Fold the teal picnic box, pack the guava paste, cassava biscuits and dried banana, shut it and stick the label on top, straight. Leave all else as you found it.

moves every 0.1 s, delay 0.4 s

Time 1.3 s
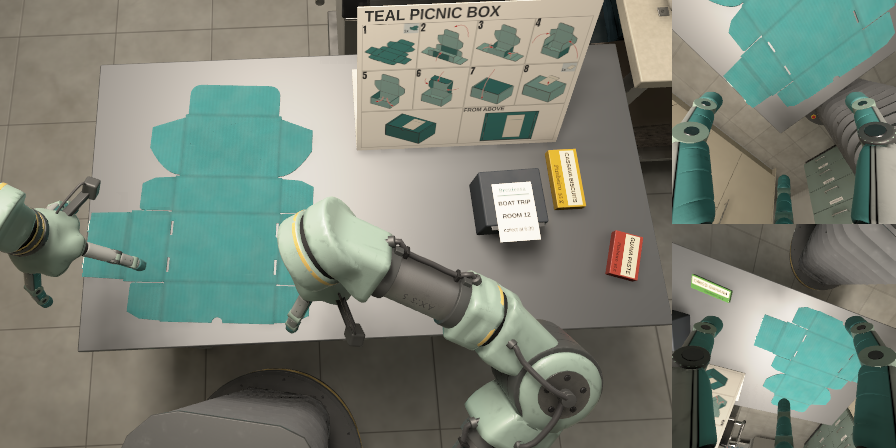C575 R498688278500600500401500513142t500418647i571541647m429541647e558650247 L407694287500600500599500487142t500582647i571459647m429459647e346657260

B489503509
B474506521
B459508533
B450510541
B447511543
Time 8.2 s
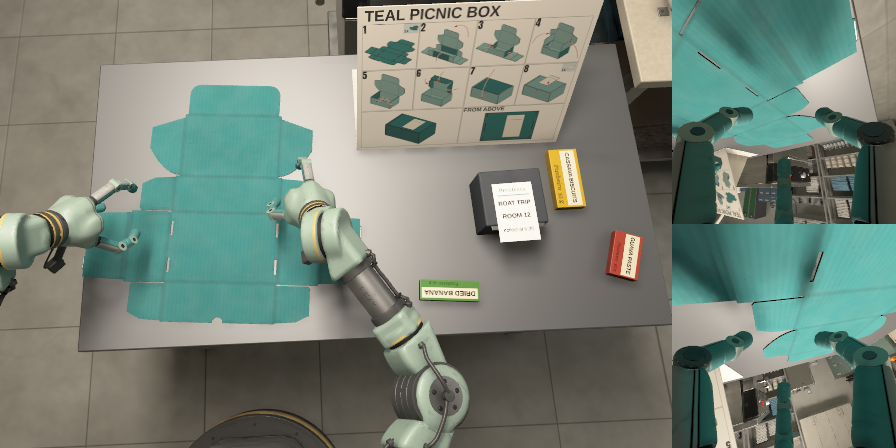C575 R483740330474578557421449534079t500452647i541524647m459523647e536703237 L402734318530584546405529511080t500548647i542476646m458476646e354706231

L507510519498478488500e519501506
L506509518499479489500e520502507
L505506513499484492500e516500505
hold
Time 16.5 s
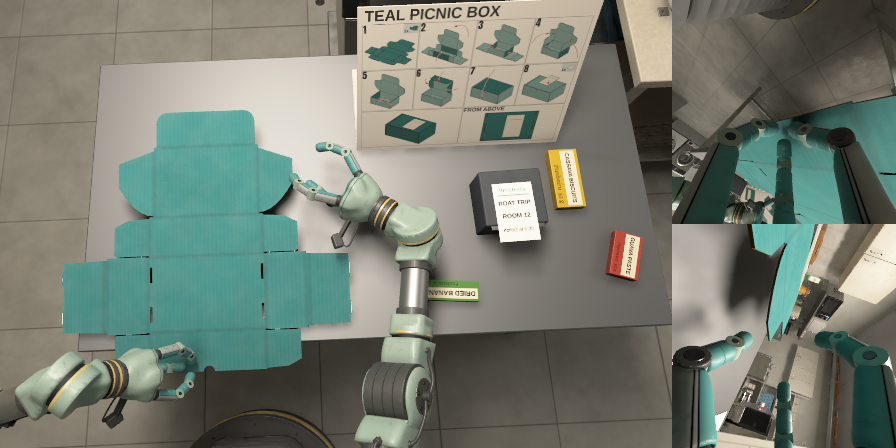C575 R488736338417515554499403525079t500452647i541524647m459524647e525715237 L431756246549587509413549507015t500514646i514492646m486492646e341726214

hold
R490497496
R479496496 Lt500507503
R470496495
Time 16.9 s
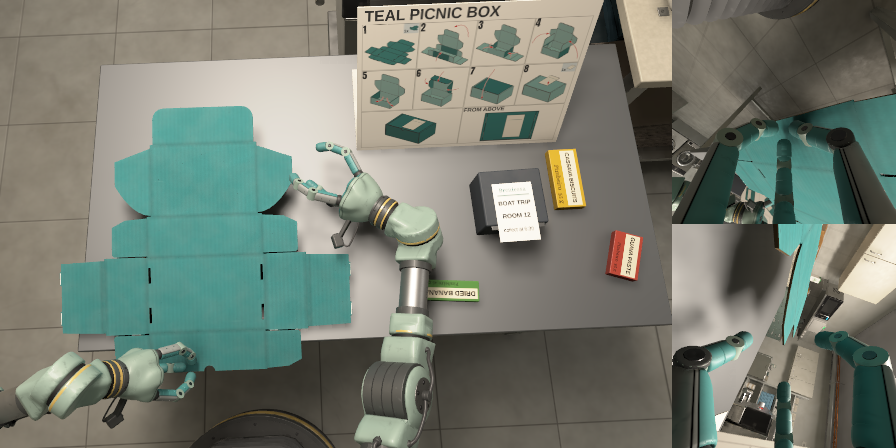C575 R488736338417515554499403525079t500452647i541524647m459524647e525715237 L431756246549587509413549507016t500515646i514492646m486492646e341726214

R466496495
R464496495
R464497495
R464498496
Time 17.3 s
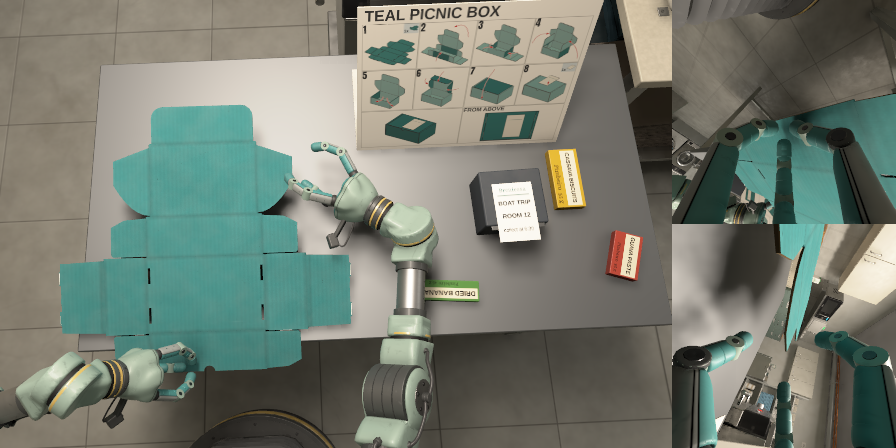C575 R484736338417515554499403525079t500452647i541524647m459524647e525719236 L431756246549587509413549507016t500516647i514492646m486492646e341726214

R465498496i499500500m501500500 Lt500506502
R473498496501500501500t500501500 L499493500501500501500
R484499496502500501500t500502500 L500484502502502501500
R493500496503499501500t500504500i495497500m505497500 L501480507504506504500
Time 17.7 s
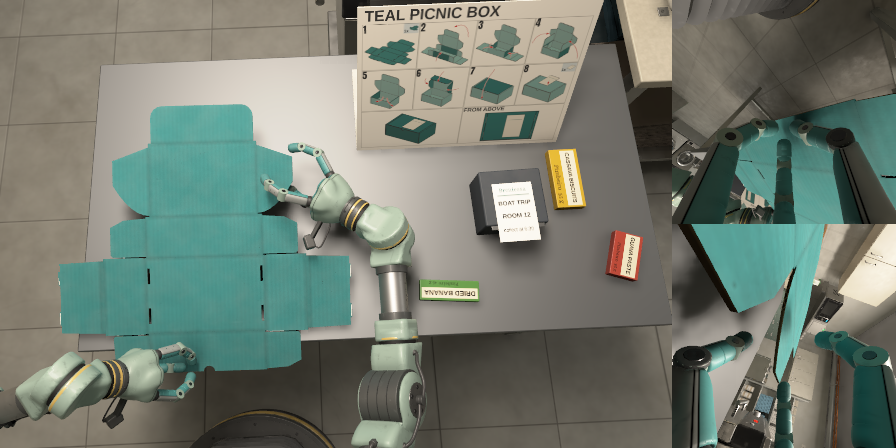C575 R472736337417515554499403525079t500452647i541524647m459524647e523723234 L431756246549587509413549507016t500516647i514492646m486492646e341726214

R498500497503499501500t500501500i499499500m501499500 L503480512507511506500t500505501
R500500497503499501500t500503500i496497500m504497500 L505484515510515509500t500498499
R500499497503499502500t500501500i500499500m500499500 L505486517511517509500t500495498
R500499496t500502500i501500500m499500500 L506488518512517510500t500495498
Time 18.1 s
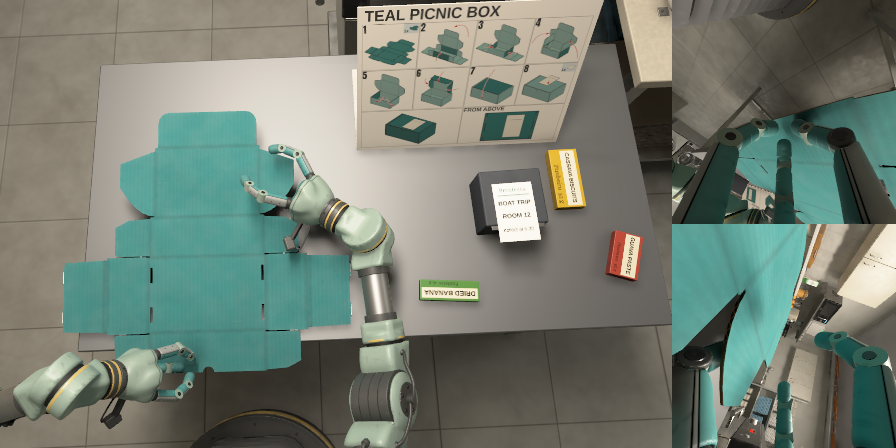C575 R465736336417513554499403523076t500454647i540523647m460523647e520726234 L431752247548587509412547510019t500521649i514492646m486492646e341724216

R500499496503499501500t500501500i499500500m501500500 L506489520512517510500
R500499496503499501500t500502500i500501500m500501500 L513492527511514510500
R500499497503499501500t500501500i499500500m501500500 L522497537509510510500t500499500
R500499497503499501500t500504499i496497499m504497499 L529502545508505510500
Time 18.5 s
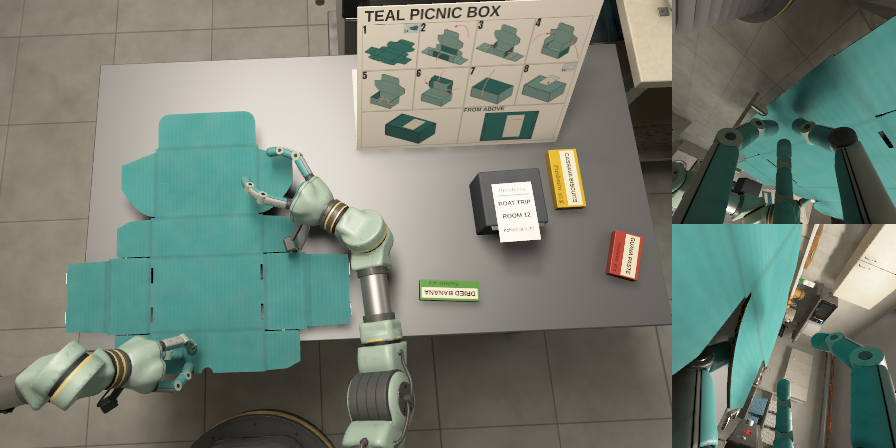C575 R465736336416510553501402520072t500455647i538521647m462521647e520726234 L432748253541590511412537529017t500518647i514492646m486492646e345715223

R500499497503499501500t500507498i491495498m509495498 L533506548507501509500
R500499496t500512498i486492497m514492497 L527511539505499507500
R499499496503500502500t500501501i501501501m499501501 L518516525503499504500
R499499496503500502500 L509520512
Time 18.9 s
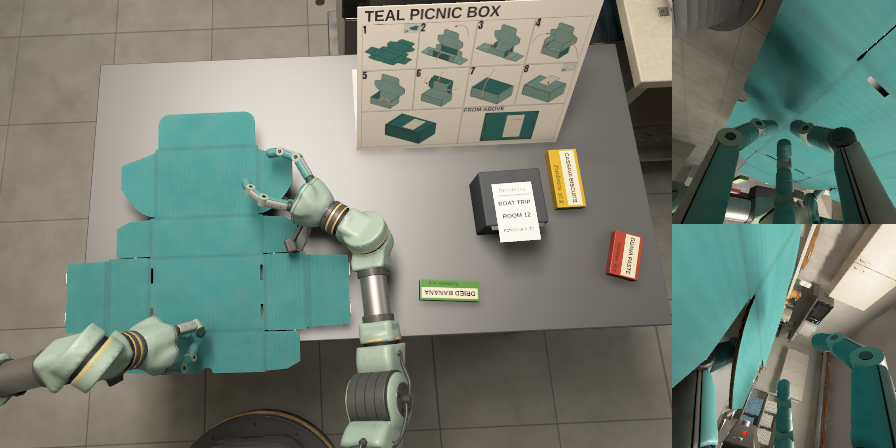C575 R465737336415508553501401517070t500456647i537521646m463521646e519727234 L437747264533593516413523544016t500516647i514492646m486492646e354708230

R498499495503499502500t500497502i506503502m494504502 L503521504
R498494491508497500500 L500517501
R498489487514495499500t500501500m500499500
R499484484519493499500t500506498i495497499m505497499 Lt500503502
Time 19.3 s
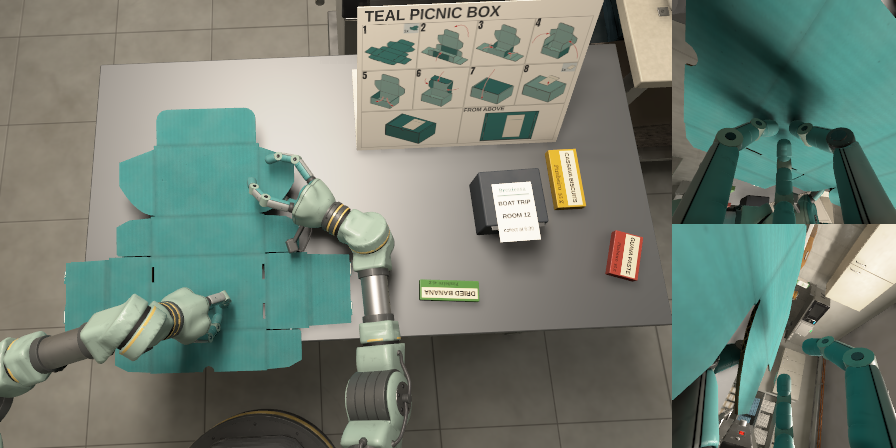C575 R466737335415505553503401514060t500460647i532518646m468518646e518727234 L445752274527594520412516545016t500515646i514492646m486492646e365707235

R499482482522492499500t500510497i489494497m511493497 Lt500504502i502501502
R499482480523492499500t500516495i482490494m518490494 Lt500505503i503501502
R499482480523492498500t500518495i481489493m519489493 Lt500506503
R499482479523492497500t500500501i507504502m493504502 Lt500507503
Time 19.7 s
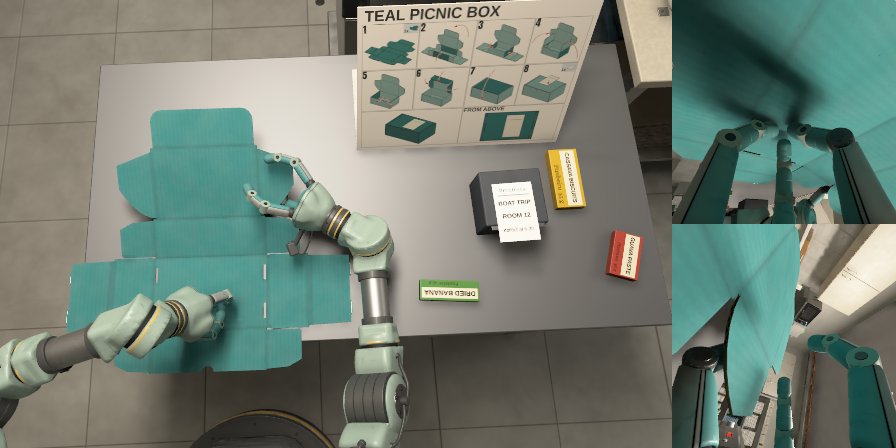C575 R465735332413499549502400502062t500459647i533519647m467519647e518728233 L445754275527594521412515545013t500513645i512491645m486492646e365709234

R500483480523492496500t500494503i513508505m487508505 Lt500507504i505501503
R499484479523492495500t500491503 Lt500508504
R498485479523493493500 Lt500508504i506501503
R497487478522493492500 Lt500509504
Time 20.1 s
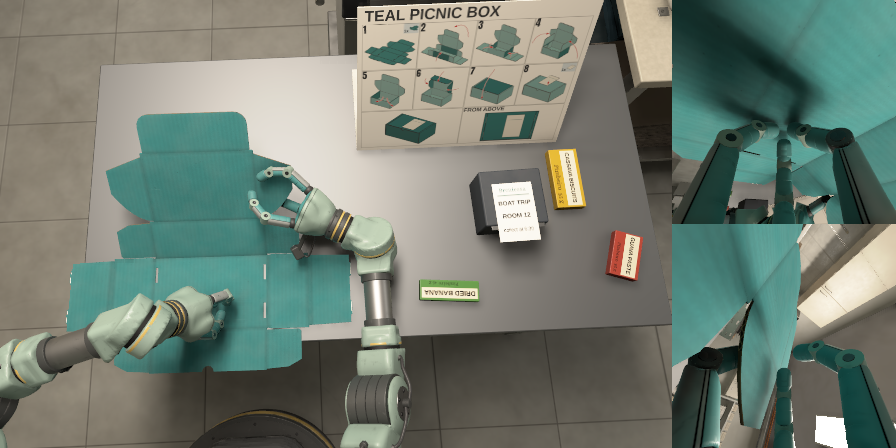C575 R465729326409490539501403477029t500471644i517510642m483509642e519729233 L445754275527594521412515545013t500513645i511492645m486492646e365709234

R497488478522494492500 Li507500503
R497490477522494491500t500503500 Lt500510504
R497491477522495491500t500504500 L500510499i508500503
R498492477522495491500t500505499 Lt500510505i509500504
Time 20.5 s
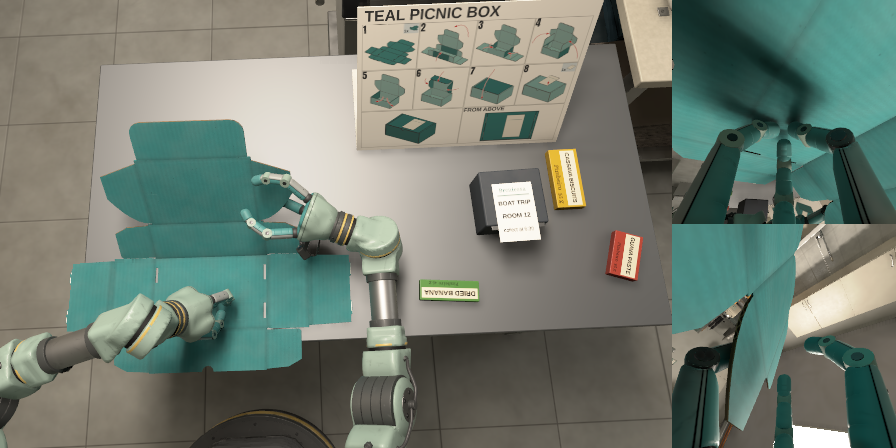C575 R464725320405488529497412452057t500460648i530518647m470518647e522728232 L445754275527594521412515545013t500514645i511492646m486492646e365709234

R497493476522495491500t500505499 Lt500511505
R498494477522496491500t500505499
R497494476523496490500t500505499 Li510499504
R498496476522497490500 L500511499501500498500t500512505i511499504
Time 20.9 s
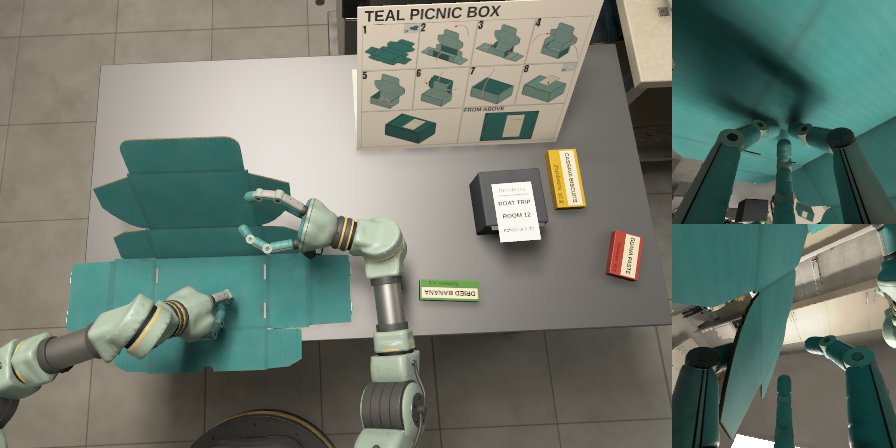C575 R464722312403491521492427432057t500461648i530518647m470518647e526729230 L445754275527594521412515545013t500514645i511493646m486492646e365709234

R498496474521497489500t500504499e515506489 L499511499503500496500
R499498473520497488500t500504499e516506488 L498511498504500493500t500512505i511498504
R499498473520498487500 L498511498505500492500t500512505
R500500473519499487500 L498511498505500492500i511497504
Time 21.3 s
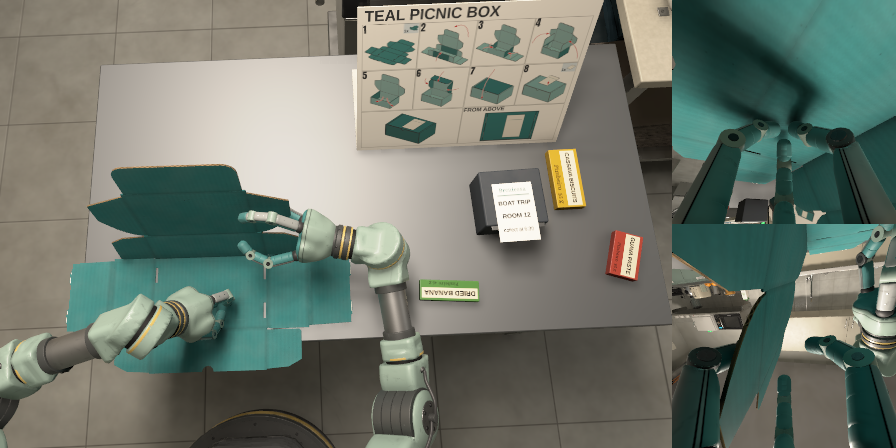C575 R463720304401498515488450414055t500464647i530518647m470518647e531731227 L445753275528594522412515545014t500515646i512494646m486492646e365709234

R499501473519499487500 L498512498505500492500
R500503472520500487500t500502499 L498512499505500492500i512496504
R500505472520501488500t500501499 L499512499505500492500t500513505
R500508471520502489500 L499512499505500492500
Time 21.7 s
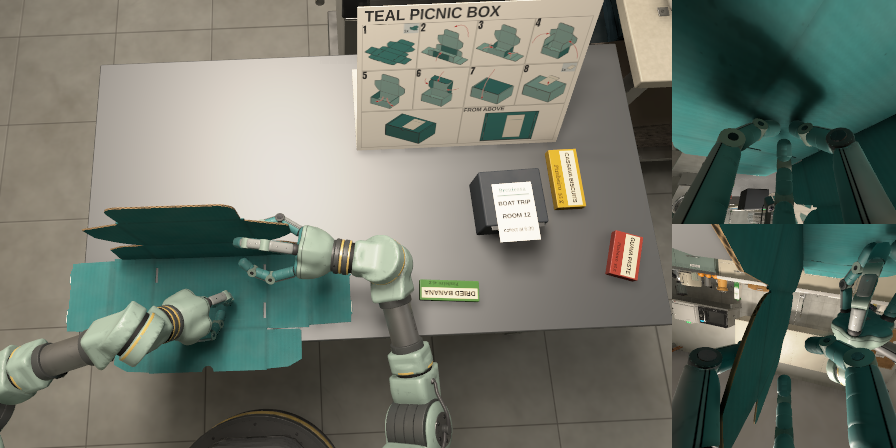C575 R463720296401508513485469406054t500466646i530518647m470518647e537733222 L445753275534590527413519546014t500515646i513494646m486492646e361713232

R500510470520503490500t500501500 L499512499505500492500i512496504
R500513469521504491500 L499512499505500492500
R500515469521505492500 L499512499504500492500t500513504i512495504
R500517471521506493500t500501500 L500512499504500492500
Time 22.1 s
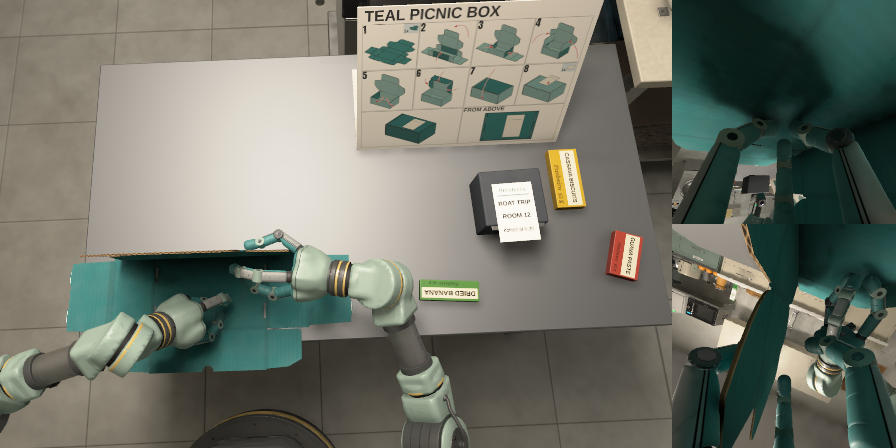C575 R463722287403518517481493402054t500465646i530518647m470518647e544735216 L444753274541585533415523548014t500515646i513493646m486492646e357718228

R499519472521506493500 L500511499504500492500
R499521473521507494500 L500511499505500492500i512495505
R499522474521507494500 L501511499505500492500
R499517480516506496500 Li512495505
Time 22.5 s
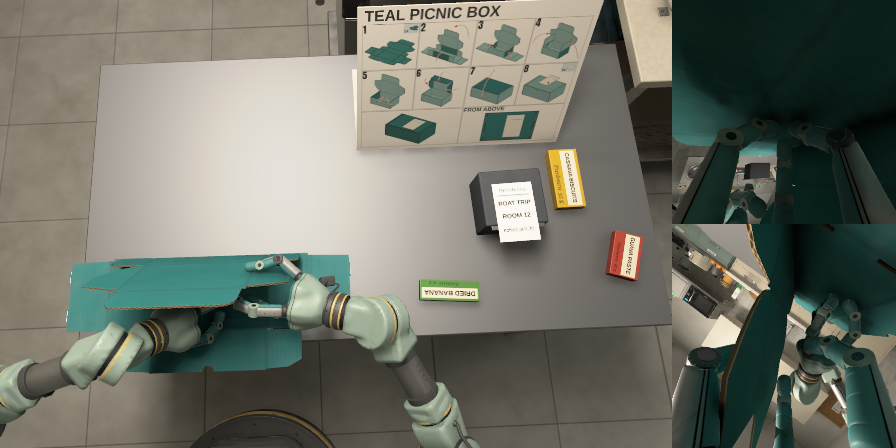C575 R463727278407523527476518404054t500465646i530518647m470518647e551739206 L444753274549579538417527549015t500515646i514493646m486492646e353723224

L501511499501499496500
Li513495505
R499502497501500500500t500506499
Rt500507499 L501510499499500500500
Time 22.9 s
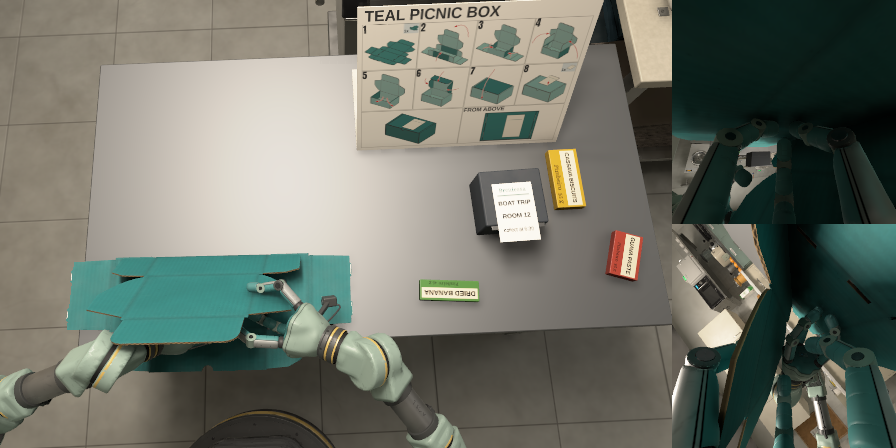C575 R463734271411521539471541413057t500461647i530518647m470518647e554745194 L444753274555572543420531552015t500516646i513492646m486492646e351728220

Rt500508499 Li513496505
Rt500509498 Lt500512504
Rt500510498
R499498501496499501500t500502498i507504500m493504500
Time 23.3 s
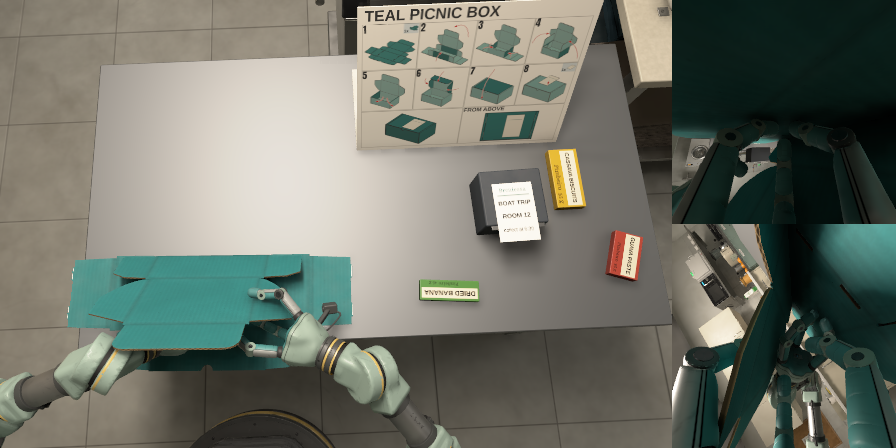C575 R463735270411520541471544415058t500460647i530518647m470518647e554746192 L444753274556570544420532551016t500515646i513492646m486492646e350729219

R500490507490497502500t500501498 L501510499497499502500
R500483515483494504500 L501510498496499504500t500511504i514496505
R501478521479493506500t500494499i508504500m492504500 L501510498495499505500
R501476525477493507500t500494500i505502500m495503500 L501510497495500505500
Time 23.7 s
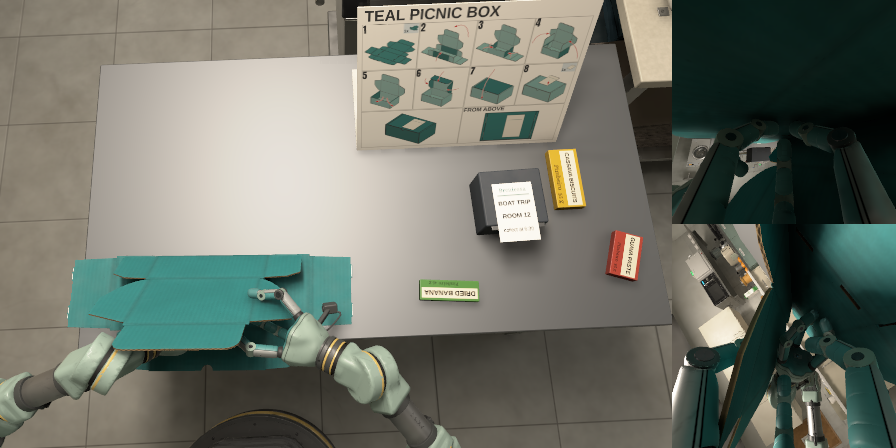C575 R463735270411520540471543414062t500460647i533520647m467519647e554746192 L444753274556570544421532552016t500516646i513492646m486492646e350729219

R501476527476493508500t500490500i506503500m494503500 L501510497495500505500
R500479529476494509500t500492501 L501510496495500505500
R500482531477495510500t500493501 L500510496494499505500t500510504i515496506
R499485531477496511500t500495501 L500510495494499505500
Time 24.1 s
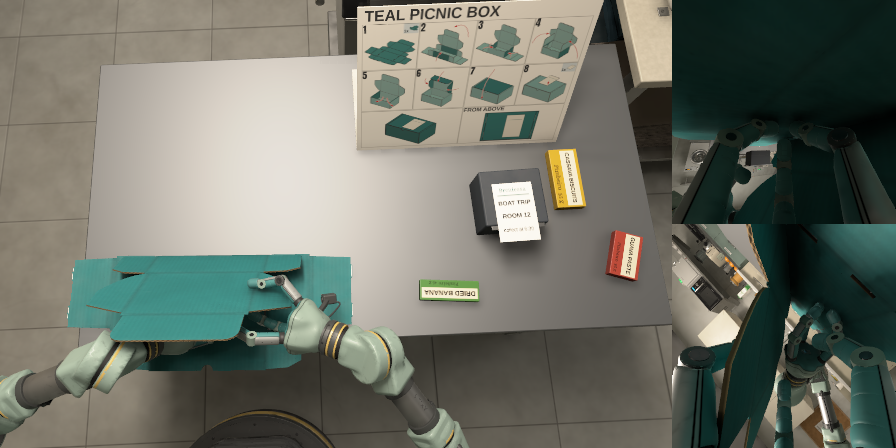C575 R463728276407522529476521405076t500455646i541523647m459524647e553741202 L444753275553574542419529551016t500516646i513492646m486492646e352727221

R500488531478497512500t500497500 L500510495494500505500
R499490530478498512500t500499500 L500511495494500505500
R499493530478499513500 L500511495494500505500
R499495529478500513500t500501500 L500511494493499505500t500509503i516495505
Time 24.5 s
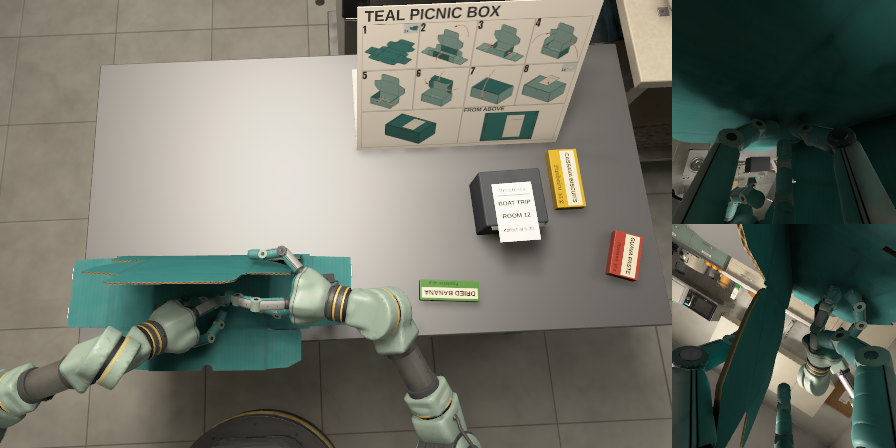C575 R463723284404519519480496402086t500447647i543525647m457525647e547736213 L445753275549577539418527550016t500516646i513492647m486492646e353724224

R500497528478501513500t500502500 L499511494493499505500t500508503
R501498527479502513500t500502500 L499511493493499506500
R504499527479502513500t500502500 L499511493494500506500i517494505
R513500524480503512500t500502500 L499507493494501506500t500507503
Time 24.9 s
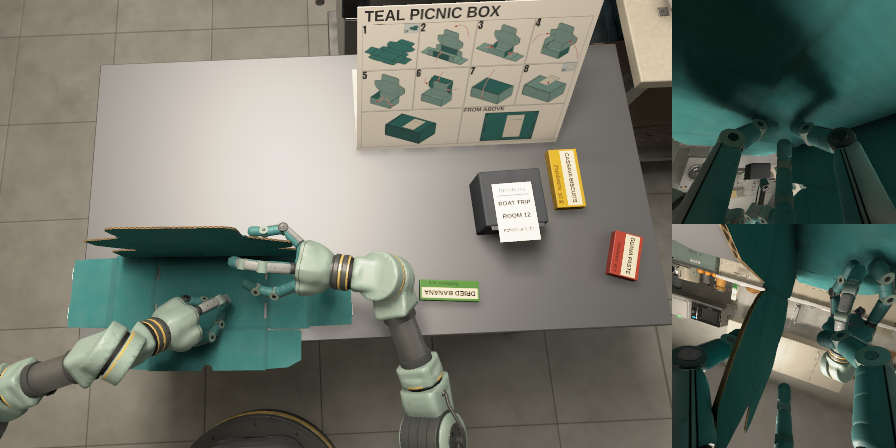C575 R463721294401509513484470406086t500446647i543525647m457525647e540733221 L445753275546581536416525549016t500517647i513493647m486492646e355721226

R533500519485502508500 L498496495494505507500
R553499512490502505500 L496487498494510508500i517494504
R566499506493502502500 L495485504497516509500
R564497498492503499500t500502500i498499500m502499500e525485495 L495486506499520508500t500498499
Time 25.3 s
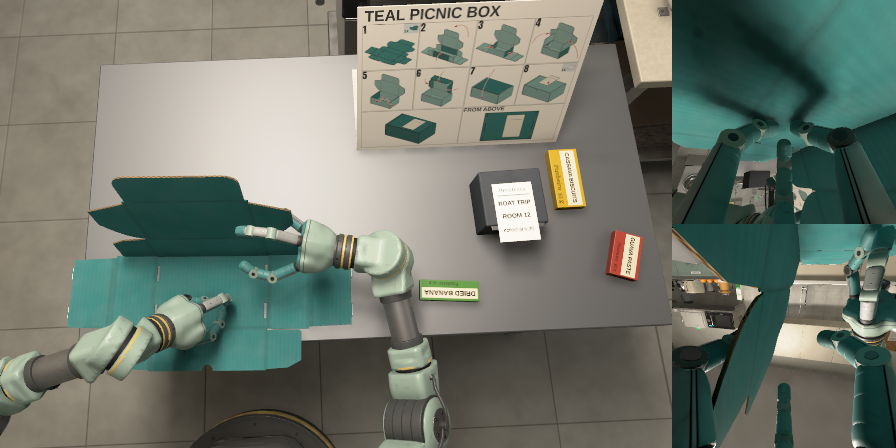C575 R464721303401498514489446416085t500449647i543525647m457525647e533731226 L445753275541585533415522548016t500517647i513492647m486492646e358718229

R548495486488505495500t500506499i493496499m507496499e532497480 L494490507500522508500t500494498i497501499
R530493475484507491500t500501500i498499500m502499500 L493493508500522508500t500494497i488504496
R516492467481509489500t500509500i489494499m511494499 L493494508501522508500i487505496
R511491464480510488500t500501500i500501500m499500500 L494495509501522507500t500498499i491503497
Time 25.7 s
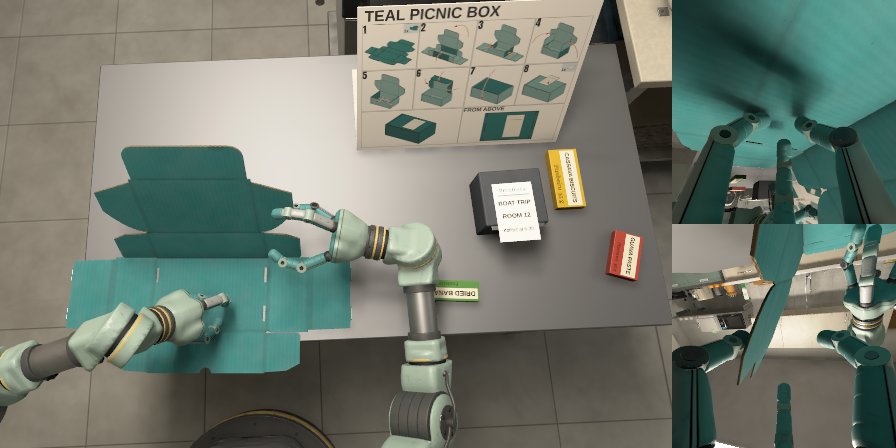C575 R483721307402495517490437423084t500450647i543525647m457525647e539726226 L444750275537590524421517559030t500522649i528487651m486492646e359710232

R509491464480510488500i501501500 L494495509501522507500i495502499
R509491465480510488500t500499500i503502500m497502500 L494496509501523507500
R508492465479509488500 L493496509501523508500
R507493464479509488500i499499500m502499500 L493496509501523508500
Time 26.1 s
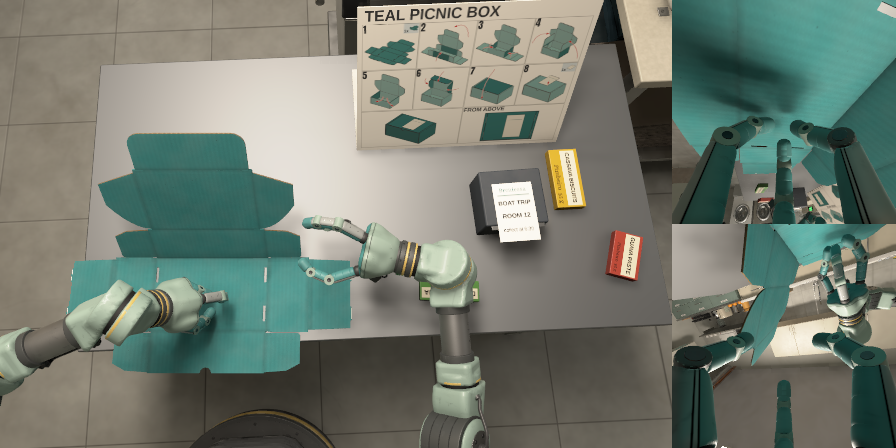C575 R491719299404510525476426438068t500457646i536521646m464521646e553728214 L442748278533593516437510577018t500516646i516491647m486492646e361703235

R504495461478509488500t500507499i491494499m509495499 L494495509501522507500
R498500457479508489500t500501500i499499500m501500500 L494496509501522507500
R488509450479505490500t500510499i489494498m511494498 L494496509501522507500
R478518446481502492500t500501501i500500501m500500501 L494499510501522507500
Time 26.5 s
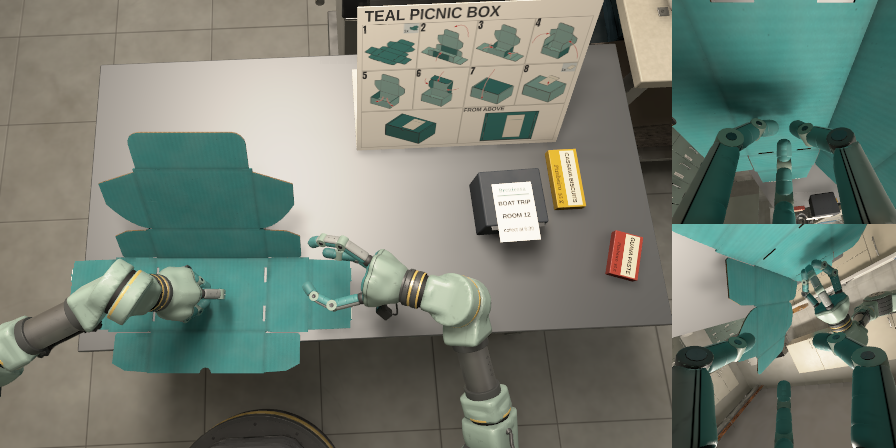C575 R495718288410529531460418459073t500455646i538523646m461522646e565722205 L440748281528596508458505590016t500516646i514492647m486492646e365697237

R471525443482500494500t500504500i494497500m505497500 L494508513501520507500
R467528442483500495500i501501501m499500501 L495513513501517506500
R465530442483499496500t500504499i496498499m504498499e501510490
R465530442484499496500t500501501i500500501m500500501e498513492 L498505504
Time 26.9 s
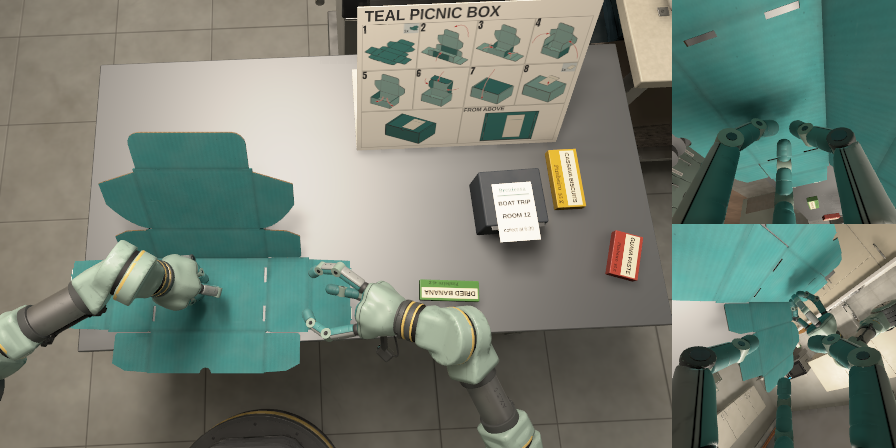C575 R492720273416546528448417482056t500463646i531518645m469518645e573716197 L438747284522597503481502598016t500516646i514492647m486492646e369691239

R464530442484499496500t500503500i495497499m504497499
R464529442484499496500t500500501i500500501m500500501
R464529442484499496500t500505499i495497499m505497499
R469526449486499497500t500512497i487492496m514492496
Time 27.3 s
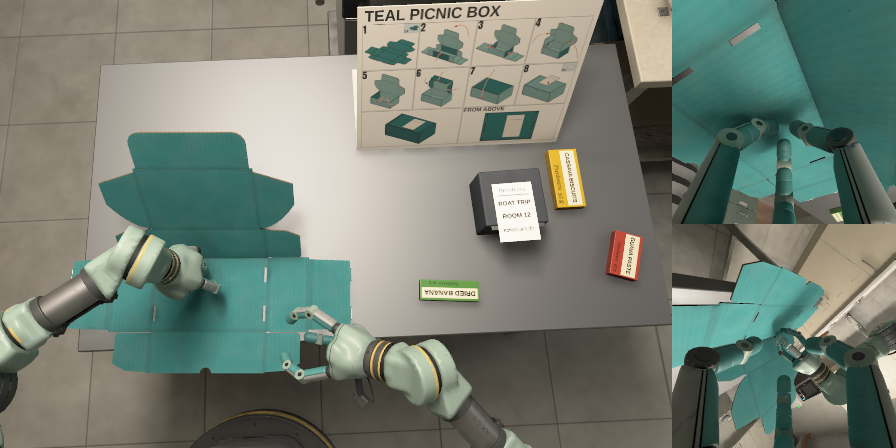C575 R481732253419556517443418499054t500464646i529517646m470517646e574718193 L437751288517598500495500600016t500516646i514492647m486492646e374690240

R479517465490499498500t500501500i501500500m500500501
hold
hold
hold
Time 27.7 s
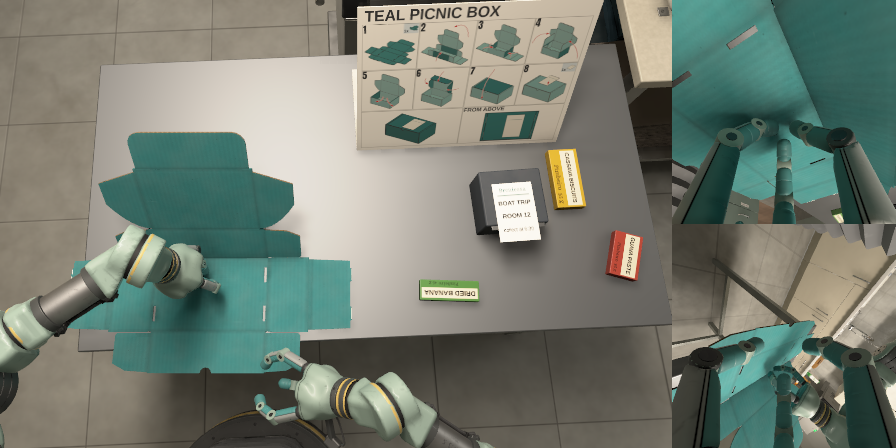C575 R471740237421561508440421511041t500470646i524514645m476514645e572723192 L437751288517599501495500600016t500516646i514492647m486492646e374690240

Rm498501500
hold
hold
R499499499
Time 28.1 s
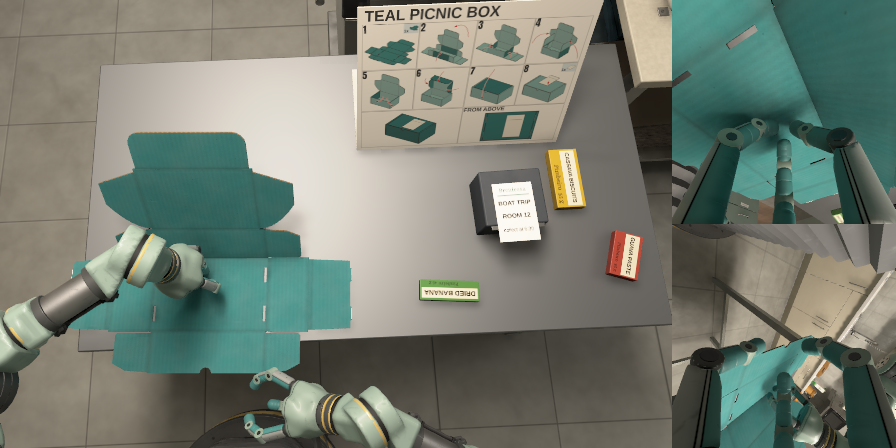C575 R468743232421562505440422514049t500467646i528516646m472516647e571725192 L437751288517599501495500600016t500516646i514492647m486492646e374690240

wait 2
Rt500502501i500500501m501500500
R499499499t500515502i498500504m504497502
Rt500536499i492498507m507496506
Rt500553490i487497507m510494507 L499499498
Rt500549483i488497505m510494506
R499499499i491497502
Rt500514490
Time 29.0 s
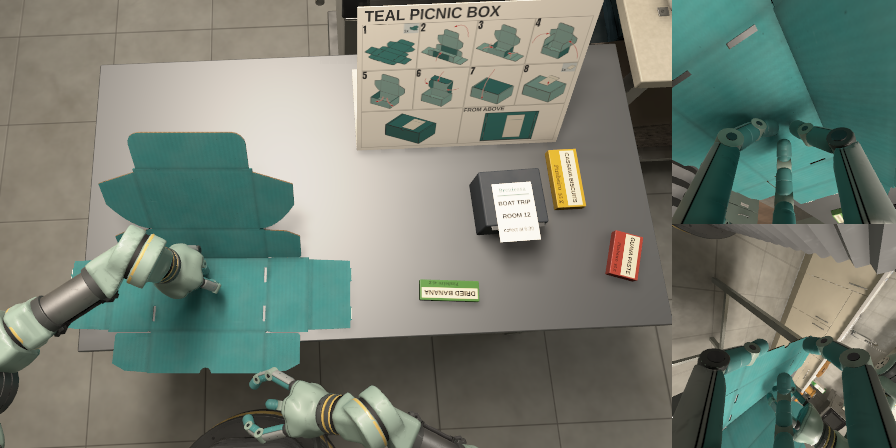C575 R468743232421562505440422514037t500482649i527517650m474515650e571725192 L437751288517599501495500600016t500516646i514492647m486492646e374690240

Ri496498499m503498499
Rt500495503i496497494m505497494
Rt500483511i496495480m507496480
Rt500472515i500496463m500500462
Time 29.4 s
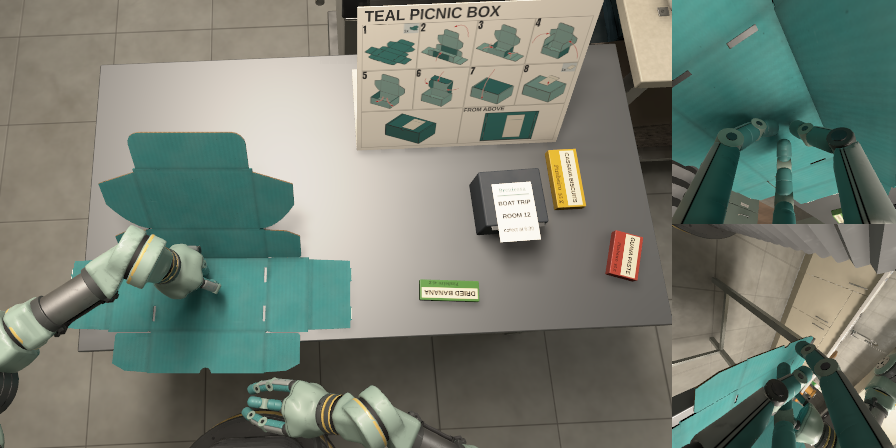C575 R468743232421562505440422514032t500531633i516514655m482510656e571725192 L437751288517599501495500600016t500516646i514492647m486492646e374691240

Rt500475511i506500461m497502462
Rt500481508i504503474m493506473
Rt500488505i501503485m498504485
Rt500496501i503502495m497503495
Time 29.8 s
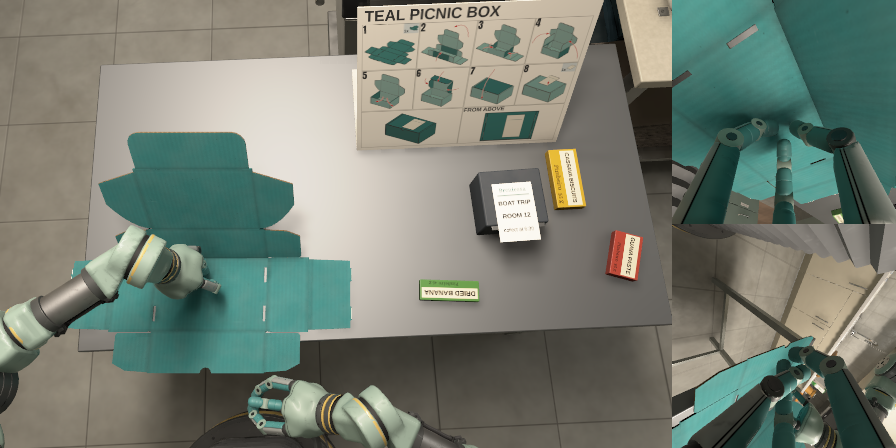C575 R468743232421562505440422514012t500520639i510506637m491504637e571725192 L437751288517599501495500600016t500516646i514492647m486492646e374691240

Rm498501498
R497503500501502501500 L499500500500501500500
R491513502504508504500 L500503501500502500500
R484523504506513508500 L501505502500503500500
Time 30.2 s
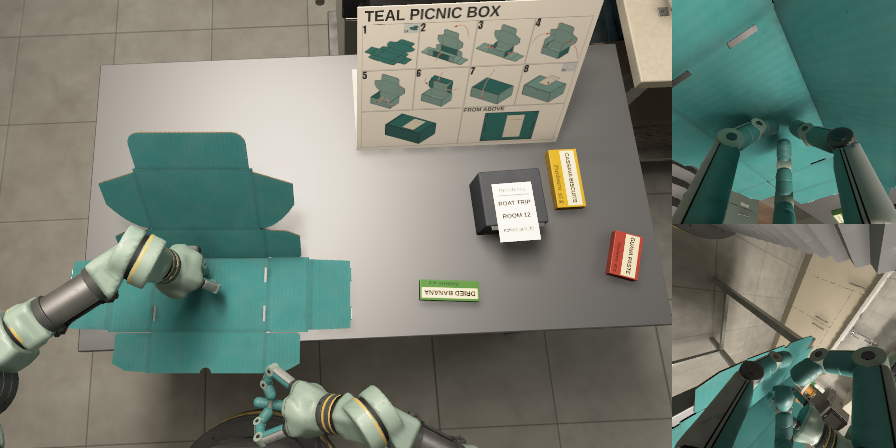C575 R468743232421562505440422514009t500501646i515509609m484509609e571725192 L437751288517599501495500600016t500516646i514492647m486492646e374691240

R480529505508517510500 L501506502500503500500
R479532507508518511500 L500506501
R479535509508516509500 L499506500
R480533513506513507500 L499505500
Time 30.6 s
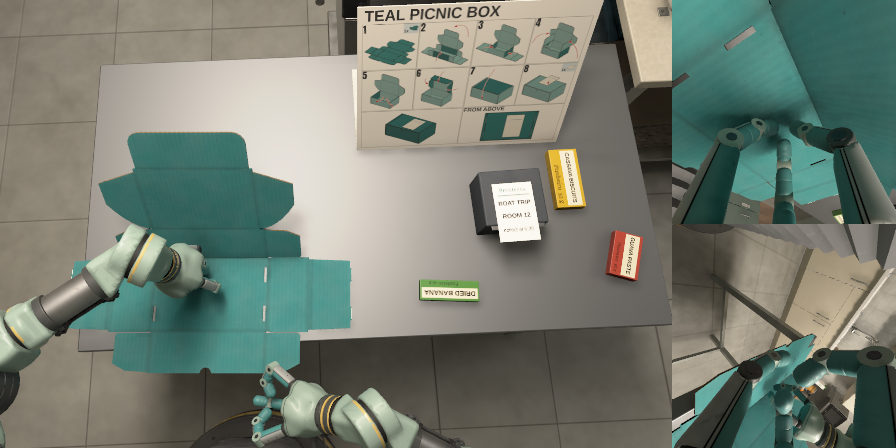C575 R466746234420558511443419515010t500500646i516510608m483509608e570729189 L437752288517599500497500600016t500516646i514492647m486492646e375691240

R483524518 L499505500
R486514523502504502500e481516509 L500506500
R489506526e485508519 L500507500i502500501
R491497524500500500500e488502524 L500508500
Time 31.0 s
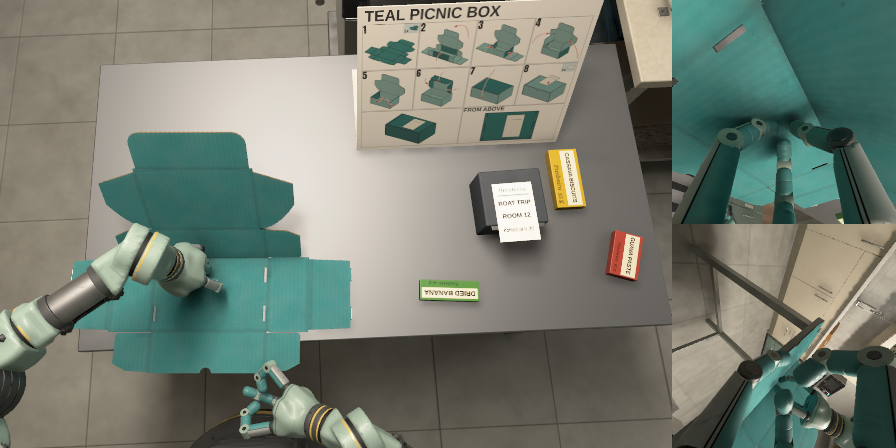C575 R459758238418547532456412517010t500500646i517510608m483509608e564742179 L437754289517599500499500600015t500516646i513492646m486492646e376692240

R494483517497499498500e492495528 L500508499
R497470512496499496500e496487534 Li504500502
R498462511494498494500e497480540 Lt500501501i505500503
R499460516494498493500e496476545
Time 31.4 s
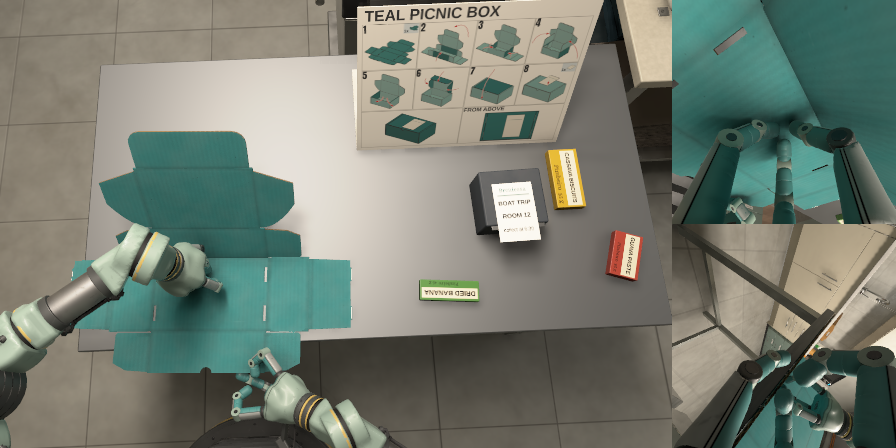C575 R456761245418546534458411517010t500500646i517510608m483509608e558747183 L437754289517599500499500600014t500515646i511492645m486492646e377692240

R498461522494498493500e492473548 Li506499504
R498466529494498493500t500505497 Li507498504
R498472535494498493500t500507497 Li508497505
R498479540494498494500t500508496 Li510496506
